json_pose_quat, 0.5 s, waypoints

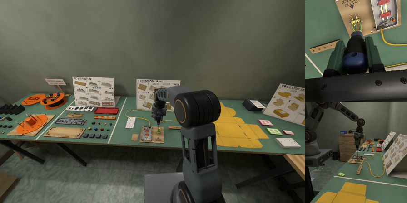R 483 93 191, -17 4 -98, 25 97 0, 31. Base. Camera 24 162 745, 75 -4 -65, -6 -100 0
{"arm": {"position": [0.483, 0.093, 0.191], "rotation": [0.087, -0.128, -0.988, -0.010], "gripper": 0.031}, "base": [0.000, 0.000, 0.000]}

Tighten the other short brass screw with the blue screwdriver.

{"arm": {"position": [0.483, 0.093, 0.189], "rotation": [0.065, -0.665, -0.742, -0.054], "gripper": 0.022}}
